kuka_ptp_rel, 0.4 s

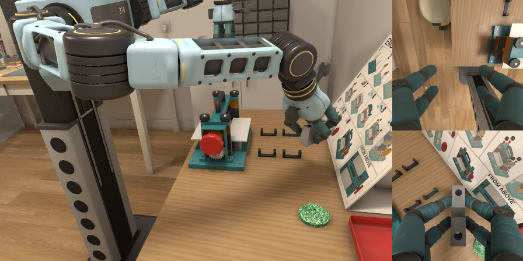R joints 87 39 -95 75 -79 55 -113, 627 -146 933, 28 41 -87, 81 -59 -2, 11, tips 19 -13 130, 19 15 130, -19 14 130, -19 -14 130. L joints 96 68 -80 126 -79 101 -31, 374 237 1040, 0 0 -100, -1 -100 0, 61, tips 19 38 131, 19 -39 131, -19 -39 131, -19 39 131. Torso joints 692. Base. Camera 546 -757 1257, -26 85 -46, 96 24 -10

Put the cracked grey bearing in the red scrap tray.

R: PTP_REL {A1 4.53, A2 2.82, A3 -1.51, A4 -4.14, A5 -5.32, A6 -1.00, A7 14.60}
R: GRIP(0.0)
R: SET_thumb({thumb_x 0.0, thumb_y -0.9, thumb_z 1.0})
R: SET_ring({ring_x 0.0, ring_y -1.0, ring_z 0.0})
L: PTP_REL {A1 0.97, A2 0.14, A3 -1.32, A4 0.09, A5 0.04, A6 -0.56, A7 -0.10}
SET_torso({t1 1.4})
